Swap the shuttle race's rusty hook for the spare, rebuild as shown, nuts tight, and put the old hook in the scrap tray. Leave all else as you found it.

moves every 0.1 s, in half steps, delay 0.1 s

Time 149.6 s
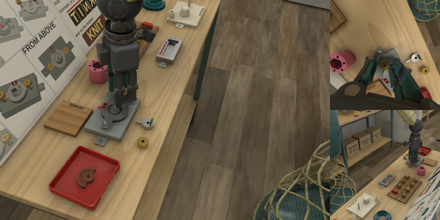C547 R483627384500600500539500408035e569485386

R500496500
R500490500
R500482500
R501476498500494500507
R504478495500472500500
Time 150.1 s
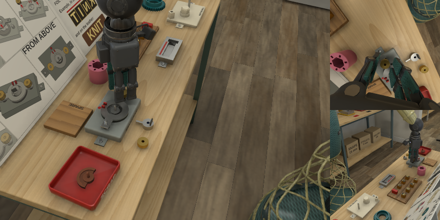C547 R483625384500600500539500408035e570484387

R505482489500446500500e502484541
R509488484500420500500e496486559
R511494478498402499500e493490564
R513498472498396499500e488496563
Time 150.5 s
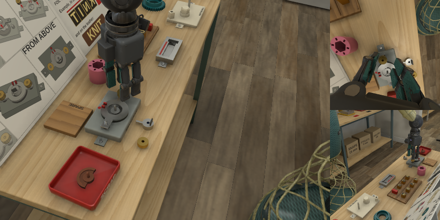C547 R485621381500600500578500438042e570480398

R514498468500396500500e487498562
R516498465500396500500e485502561
R518500461498396499500e483508557
R519500460500394497500e482512556
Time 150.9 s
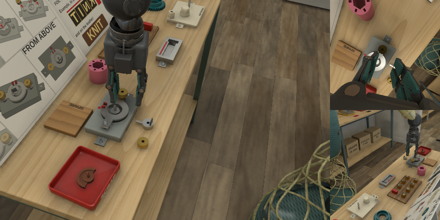C547 R487620375500600500600500503042e568480408

R518500461498394499500e478516554
R518500461498394499500e477520552
R518500461500396500500e475524551
R517500463498396499500e474528550
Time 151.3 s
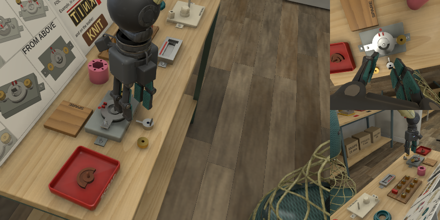C547 R492620365500600501558499582042e562485422

R515502466498396499500e472532549
R515504469498394499500e470538548
R513506472498394499500e470540545
R512512477498396499500e468544541
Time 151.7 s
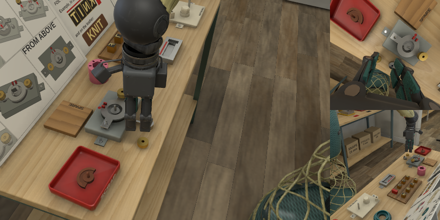C547 R495621358500600500490500600042e558490430

R509516481500396500500e467548538
R507518488500396500500e469550539
R504518491498398499500e472550539
R504516495498416499500e478540531
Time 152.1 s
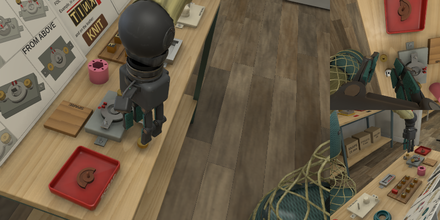C547 R496624354500600501416500554042e549503440

R501514498500440500500e485530521
R501512498500470500500
R501510498500492500500
R500506500
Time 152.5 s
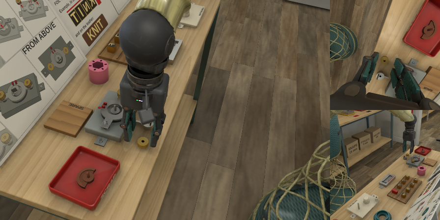C547 R497627354500600500402500519042e547508443

hold
hold
R501500498
hold
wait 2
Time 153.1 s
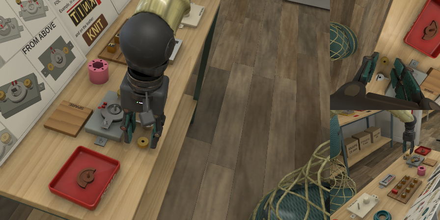C547 R497628353500600500402500519042e547508443

R502506501500500500493
R503512500
R503516500
R501518498
R501518498
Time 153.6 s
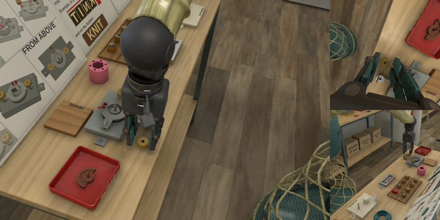C547 R497630354500600501402500519035e546509442

R500516500
R500512500
R500508500
R501504498
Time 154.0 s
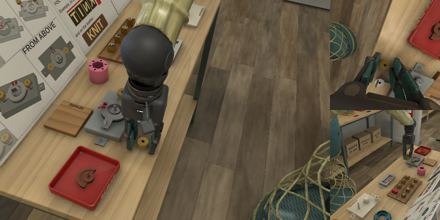C547 R497634354500600501402500519035e545510441

hold
hold
R500500500500500500464
hold
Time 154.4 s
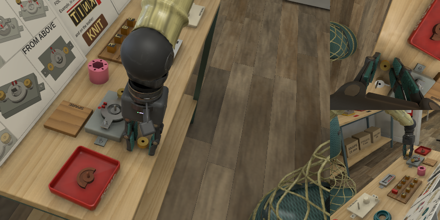C547 R497634353500600500402500519036e545510441

hold
hold
hold
hold
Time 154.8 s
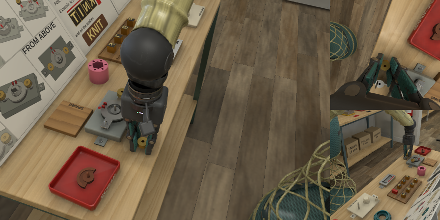C547 R497635353500600500402500519021e545510441

R500496500
R500492500
R501486498
R501480498500496500500
R500472500500474500500e501504523
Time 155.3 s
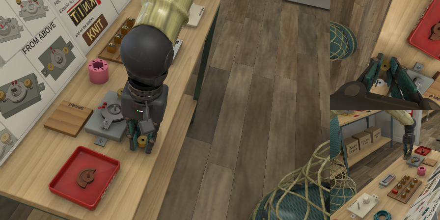C547 R497633353500600500402500519021e546509441

R496462502500448500500
R488458506498426499500
R480454507498410499500e494530542
R467462511500406500500e486548547
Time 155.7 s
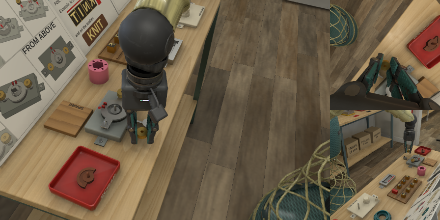C547 R495624354500600500404500474021e546513450

R451474516500406500500e483552537
R447488518500408500500e484546525
R451496516500408500500e484542518
R457500515500408500500e485540514
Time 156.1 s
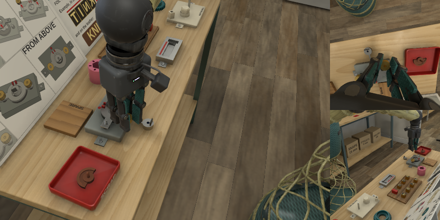C547 R486619357500600500437500422021e543521455

R462504515500408500500e487538511
R469508512500414500500e490534510
R480514507499430502500e491528509
R490516503500452500500e494522505
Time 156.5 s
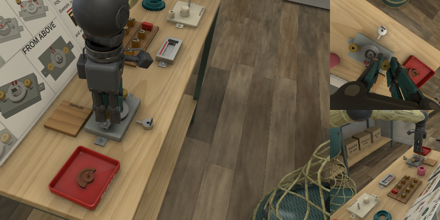C547 R477620361501600500508500400021e539531458

R497514500500476500500e494514501
R500512500
hold
hold
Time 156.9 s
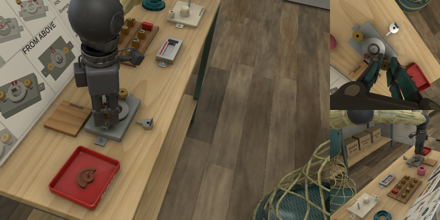C547 R476623361500600500524500403021e539533458

hold
R501500498
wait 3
R500500500
R500502500
R500504500
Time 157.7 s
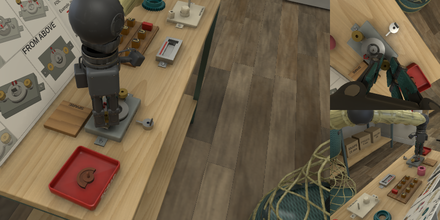C547 R476624361500600500524500403021e539533458

R501506498
R501510498
R501510498
R501510498
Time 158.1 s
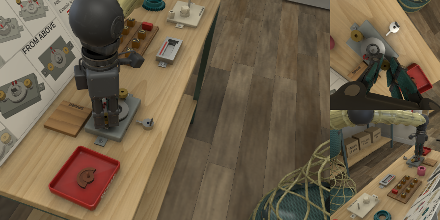C547 R476625361500600500524500403021e538533458

hold
hold
R503502500500544500500e508462479
R503502500500588500500
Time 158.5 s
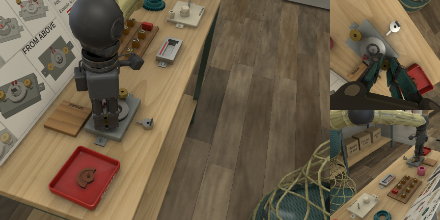C547 R476626361500600500524500403021e538534458

R501502498502602501500
R501502498502604501500e508468476
R501502498501604498500
R503502500501604498500
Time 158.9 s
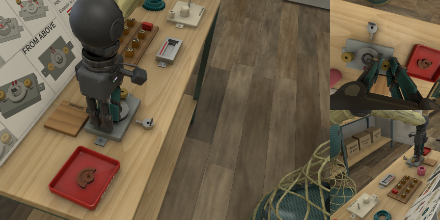C547 R476626361500600500454500411021e541524453

R503502500503606500500e510466473
R501502498503608500500
R501502498503608500500e510464465
R501502498503608500500
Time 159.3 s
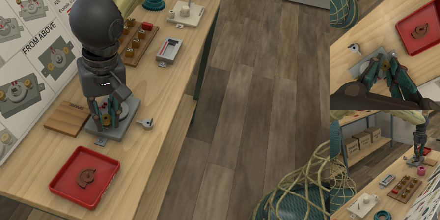C547 R476626361500600499404500473021e543516447

R503502500502608501500e514462461
R503502500502610501500
R501502498501610498500
R501502498501608498500e518464449
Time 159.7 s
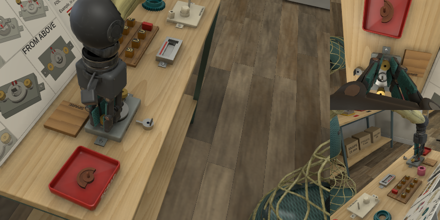C547 R476626361500600500416500554021e546508438

R501502498503608500500
R503502500503608500500e518466444
R501502498503608500500
R503500500503608500500
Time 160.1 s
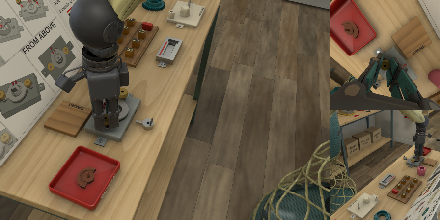C547 R476626361500600500493500600021e551498424

R501500498503610500500e523472430
R501500498503610500500
R501500498503608500500
R501500498503608500500
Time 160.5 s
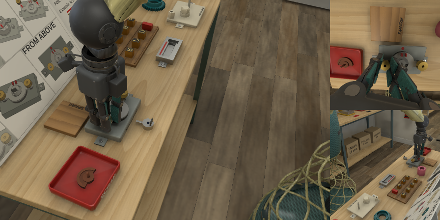C547 R476626361500600499562500579021e555494413

R501500498503606500500e524486426
R501500498503608500500
R503500500503608500500
R501500498503608500512e525500424
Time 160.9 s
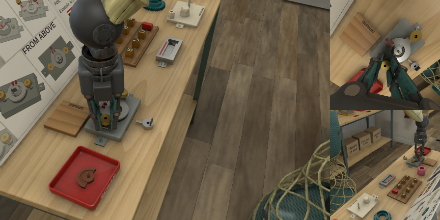C547 R476626361500600499600500497021e562490392

R501500498503574500500
R500500500502524501500
R500500503500468500500
R502500501501420498500
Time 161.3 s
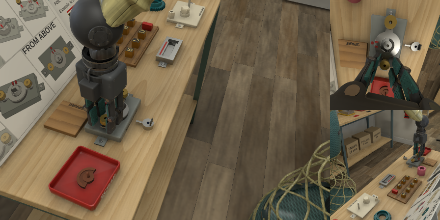C547 R476626361500600500589500455033e564490386

R499500502500398500500
R498500499498392499500e472506579
R501498498498390499500
R500500500500394500500e475514576
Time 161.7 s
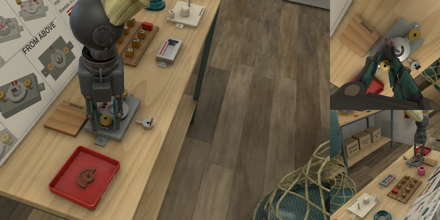C547 R476626361500600500597500524033e559491399

R500500500500394500500
R500500500498392499500
R500500500498392499500e477526570
R501500498500394500500
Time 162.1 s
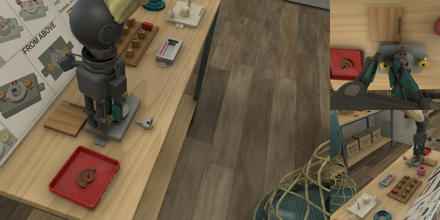C547 R476626361500600500539500592033e553496419

R501498498500392500500e477532565
R501500498500392500500
R500500500498394499500
R501500498500394497500e480540555
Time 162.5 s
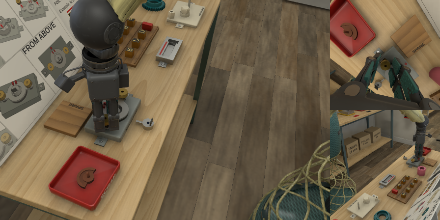C547 R476626361500600500458500591033e548503432

R501500498500394500500
R500500500500394500500e483540547
R502500501498392499500
R500500500498394499500
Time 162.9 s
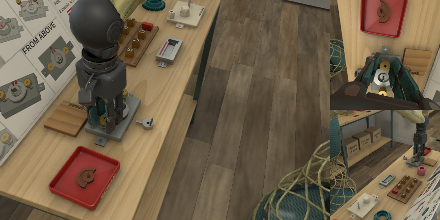C547 R476626361500600501408500540033e545510440

R501500498500392500500e487538535
R501500498500392500500
R500500500498392499500
R501500498498392499500e488536526
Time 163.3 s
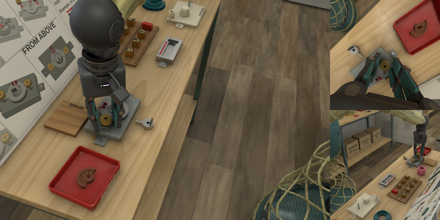C547 R476626361500600501409500460033e542518448

R501500498500396500500
R501500498500396500500e491534523
R500498500498396499500
R500502500498398499500
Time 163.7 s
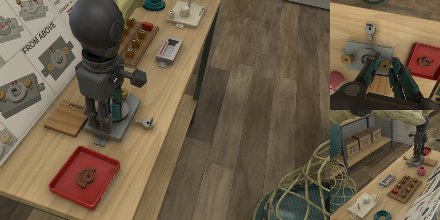C547 R476626361500600500477500403033e540527455

R501500498500422500467e495522511
R501500498500460500500
R500500500500488500500
R501498498500498500500
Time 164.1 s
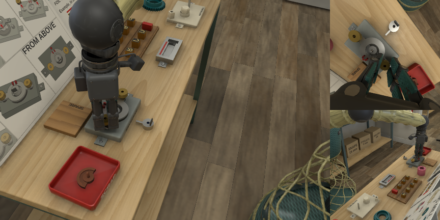C547 R476626361500600500523500403021e539531456

hold
hold
hold
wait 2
R501498498500544500500
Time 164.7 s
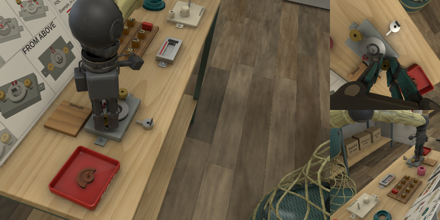C547 R476626361500600500524500403021e539530456

R501498498500588500500e505476486
R501498498502602501500
R501498498502604501500e507472480
R501500498502604501500
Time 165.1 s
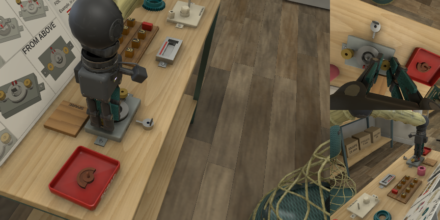C547 R476626361500600500462500408021e540526454

R501500498502602501500
R501500498502604501500e509468474
R501500498502608501500
R501500498500608500500
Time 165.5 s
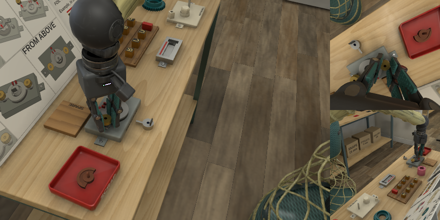C547 R476626361500600500407500463021e542519449

R501500498503608500500e511464464
R501500498503608500500
R501500498500610500500
R501500498502608501500e516462455
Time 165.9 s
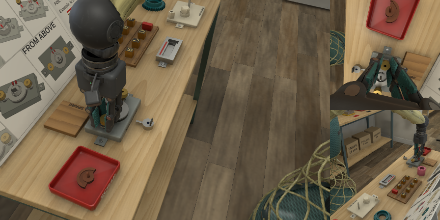C547 R476626361500600500415500553021e546509439

R501500498502608501500
R501500498500608500500
R501500498502610501500e518466444
R501500498503608500500
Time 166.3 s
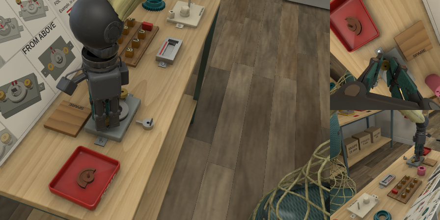C547 R476626361500600500483500599021e550501428

R501500498500608500500
R501498498502610501500
R501498498503608500500e523474430
R501498498502608501500
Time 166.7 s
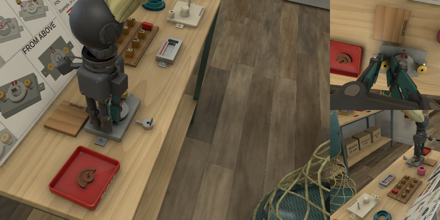C547 R476626361500600500562500578021e554494414

R501498498502608501500
R501498498503608500500e524486426
R501498498503608500500
R501498498502608501500
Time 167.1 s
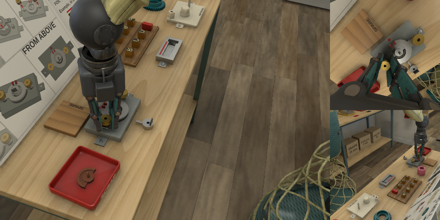C547 R476626361500600500598500518021e558491402

R501498498502608501512e525496424
R501498498503574500500
R501498498501524498500
R501498498500468500500
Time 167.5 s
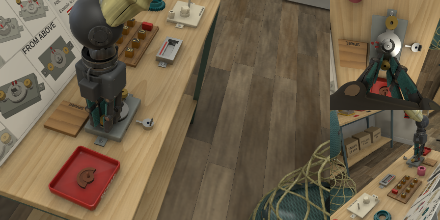C547 R476626361500600500589500455021e563490388

R503498500500420500500
R502500501500396500500
R499502502500392500500e472510579
R500500500498392499500
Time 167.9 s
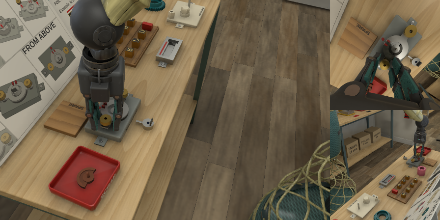C547 R476626361500600500599500514033e561490396

R500498500498392499500
R500498500500392500500
R500500500500394500500e474526570
R501502498498394499500
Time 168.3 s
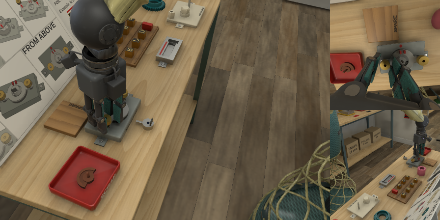C547 R476626361500600500548500588033e554495416

R500502500498392499500
R500500500500392500500e477534562
R501498498500394500500
R500498500500394500500
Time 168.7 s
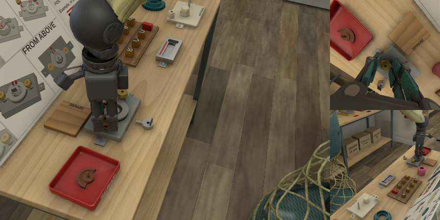C547 R476626361500600500478500597033e550500427

R500500500500392500500e478540554
R501502498498392499500
R500502500498394499500
R501500498500392500500e483540540
